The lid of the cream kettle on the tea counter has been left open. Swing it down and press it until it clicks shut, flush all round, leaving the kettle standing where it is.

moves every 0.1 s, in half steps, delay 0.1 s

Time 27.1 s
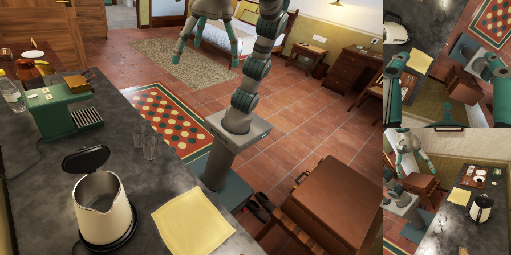C541 R516558407500600500578500563185t500394679i591553679m409553679e585541468

hold
R500500500t500509504i496498502m504498502
Rt500545512i479490509m520488509
Rt500584508i454478512m544474512
Rt500611487i441471509m556467509
Rt500595470i447474503m550470503
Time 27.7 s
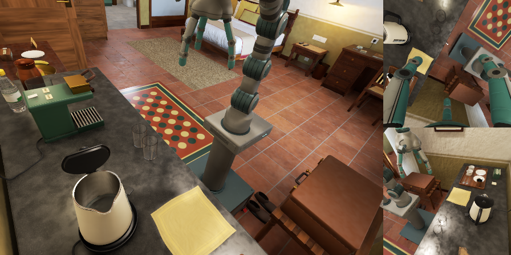C541 R516558407500600500578500563136t500437691i573544687m426542687e585541468

Rt500555474
Ri490495499m508495499
Rt500505496i502501500m503498498
Rt500495504i494494490m510495489
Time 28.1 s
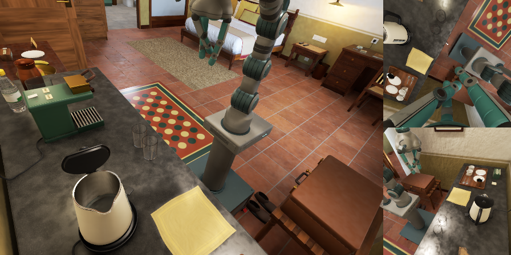C541 R516558407500600500578500563040t500530664i523520690m473514690e585541468

Rt500481512i495492468m507497469
Rt500476513i497493448m500501449
Rt500478510i509501453m495504457
Rt500487506m493505475
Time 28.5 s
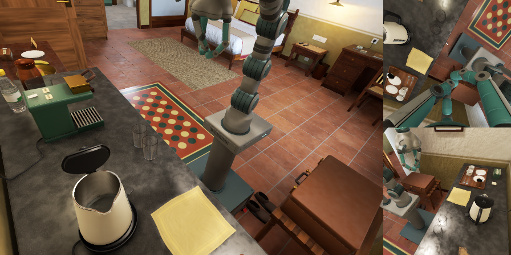C541 R516558407500600500578500563018t500518671i517510662m483509661e585541468

Rt500491504i506503493m496502489
Ri503502497m496502496
Rm498501497
R489504491499500502500
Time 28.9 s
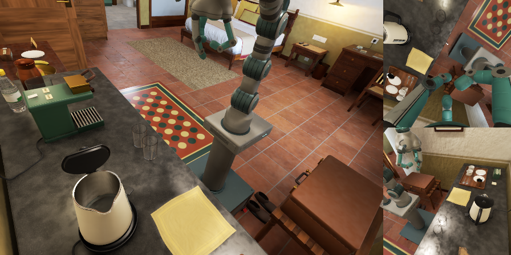C541 R516558407500600500578500563018t500501679i524514634m477513633e585541468

R474510478495502504500m499501499
R453518462491504506500
R435522449489506509500
R425528440488506511500
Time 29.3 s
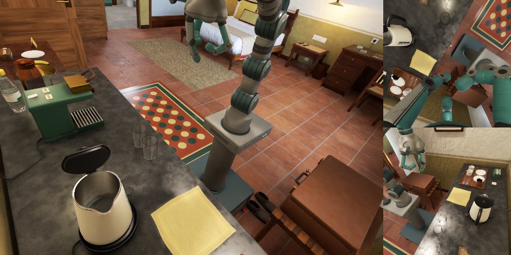C541 R510560402497600497579504561019t500500679i525514632m475514632e583541466

R426528438488506511500
R426528438485506512500
R424528437485504512500
R424528437485504512500
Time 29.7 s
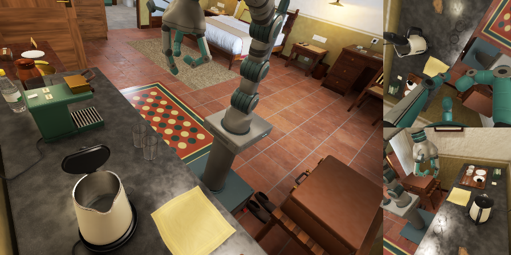C541 R493566388490599488581515557019t500500679i525514632m475515632e576543458

R424528437485506512500
R423528439485506512500
R423528439485506512500
R424528437485506512500
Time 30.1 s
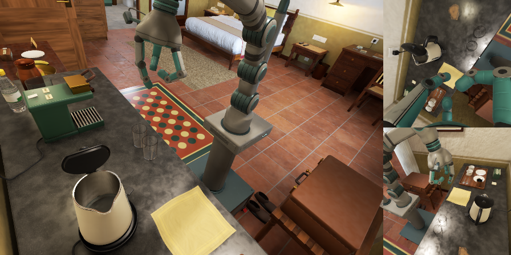C541 R476573375482596479581527552019t500500679i525514632m475515632e568545450

R424528437484506513500
R423530439484506513500
R423528439485506512500
R424528437483506511500
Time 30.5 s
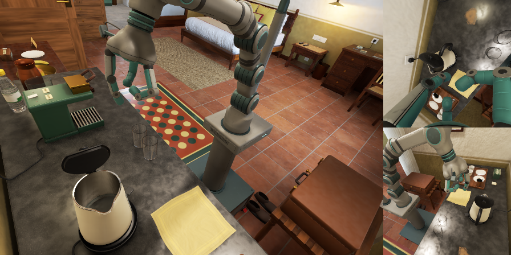C541 R459579361474592470581538545019t500500679i525514632m475515632e559550442

R424528437483504511500
R429526441485504512500
R436524445486504510500
R447516457487504508500
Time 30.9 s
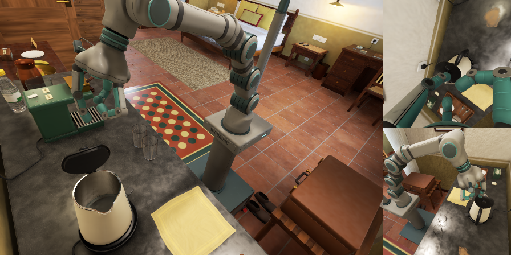C541 R443585347466586462580548537019t500500679i525514632m475515632e550558433

R462512470491502506500
R478506483495502504500
hold
hold
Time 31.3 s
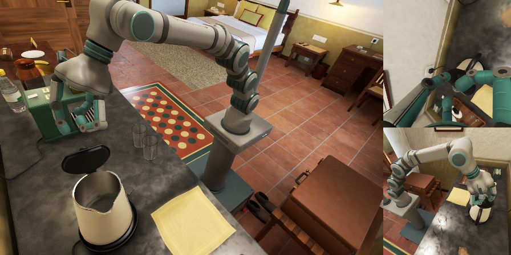C541 R434588340463582458578553533019t500500679i525514632m475515632e544563428

hold
R501502498
R503516492
R506532487
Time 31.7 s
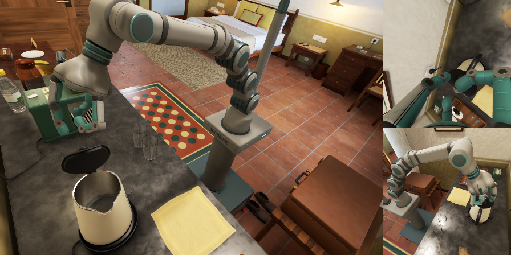C541 R434588340462582457578553532019t500500679i525514632m475515632e544563428

R512542482
R518542473
R526534465
R531524458
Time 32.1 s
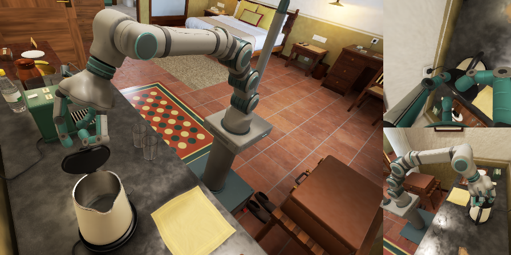C541 R436596336462582457578553532019t500500679i525514632m475515632e547562428

R534518453501500498500
R534522448503500495500
R532530452506500494500
R529536457505500496500
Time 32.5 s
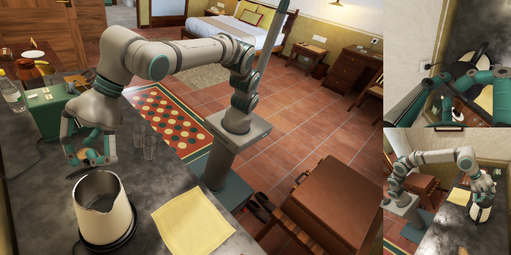C541 R443602325463583458579551533019t500500679i525514632m475515632e549564424

R526542462505498496500
R520546470506500494500
R517548475
R512544482502500497500
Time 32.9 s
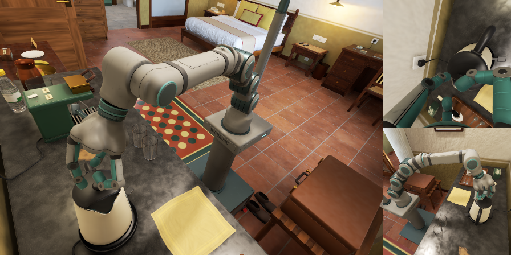C541 R449611317467586462581547535019t500500679i525514632m475515632e548568418

R506536492
R501528498
R500520500
R500528500
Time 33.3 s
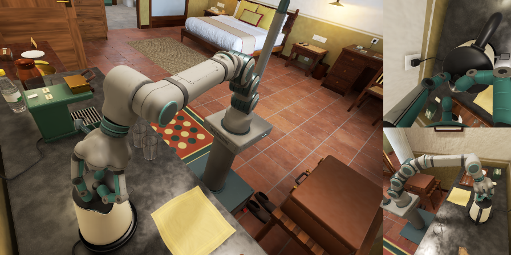C541 R451618315467587463582546536019t500500679i525514632m475515632e549569417

R502534501
R502540501
R501540503
hold
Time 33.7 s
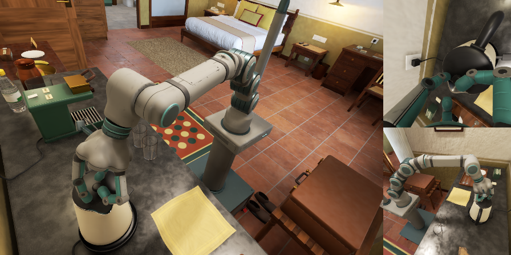C541 R451619314466586462581547535019t500500679i525514632m475515632e549568418

R499540502
Rt500501499
R499538502
R499530502
R501520503
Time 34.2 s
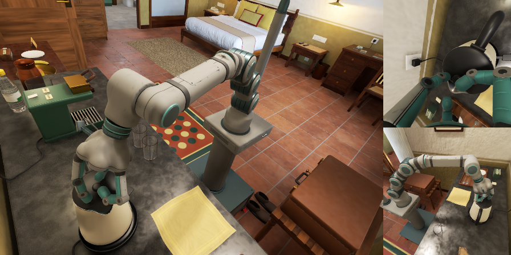C541 R451620314466586462581547535019t500499679i525514632m475515632e550568418

R501508503
R500498500
R500480500
R501458503
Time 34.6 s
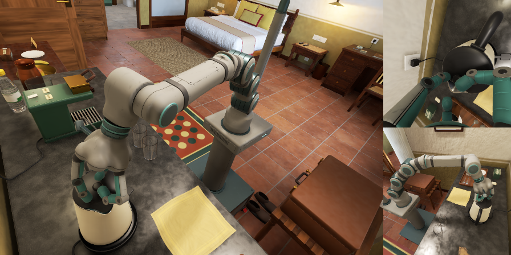C541 R451619315468587463582545536019t500500678i525514632m475515632e549569417

R508432510
R517420518t500500501
R529412532
R541418547
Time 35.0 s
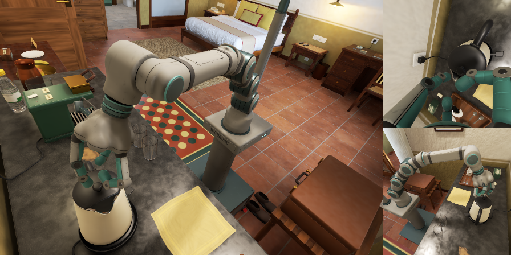C541 R453604318468587463582546536019t500500679i525514632m475515632e549568417

R548428554
R547444553
R536464543
R525480531
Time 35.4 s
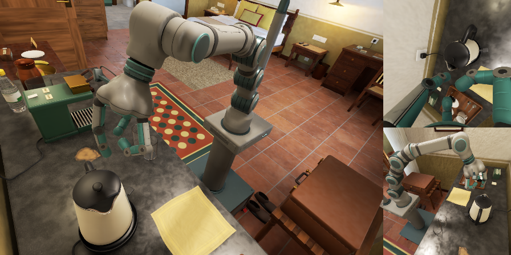C541 R463590329467587463581546536019t500500679i525514632m475515632e557557428

R513492516
hold
hold
hold
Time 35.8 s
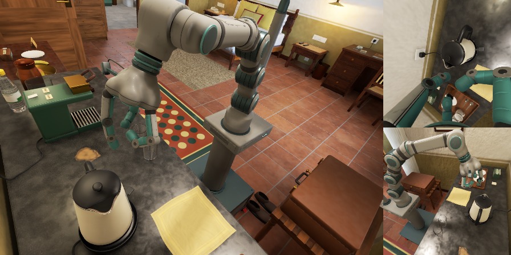C541 R466588332468587463582545536019t500500679i525514632m475515632e561554432

Rt500499500i500500501m500500501
Rt500484506i504502514m497502514
Rt500454511i521512538m479512538
Rt500421506i549528545m451528545
Rt500418496i559534531m441534531
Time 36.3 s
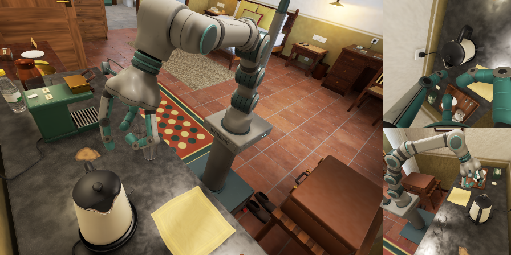C541 R466588332468587463582545536038t500482686i530517649m470517649e561554432

Ri542525511m458524511
Ri519511500m481511500
Rt500487495i509505498m491505498
hold
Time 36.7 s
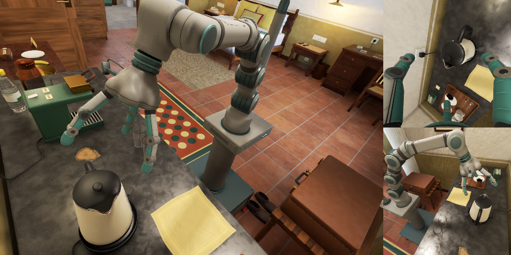C541 R466588332468587463582545536179t500402682i586550680m414550680e560554432

hold
hold
hold
hold
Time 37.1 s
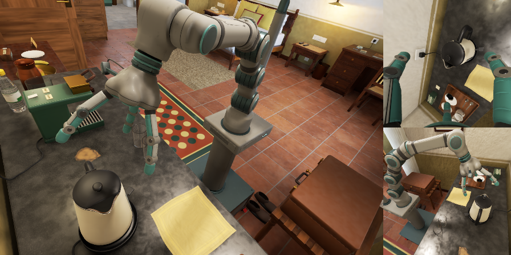C541 R466588332468587463582545536185t500394679i592553679m409553679e560554432

hold
hold
hold
hold
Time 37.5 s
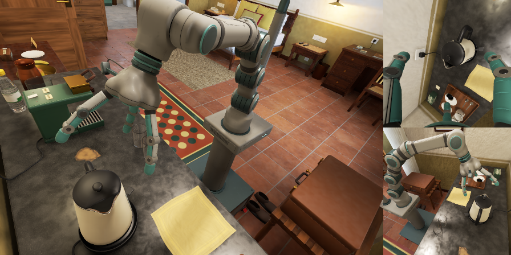C541 R466588332468587463582545536185t500394679i592553679m408553679e560554432

hold
hold
hold
hold
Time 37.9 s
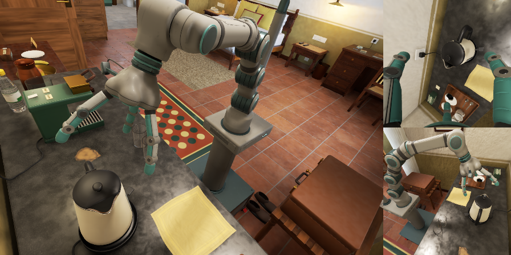C541 R466588332468587463582545536185t500394679i592553679m408553679e560554432

done
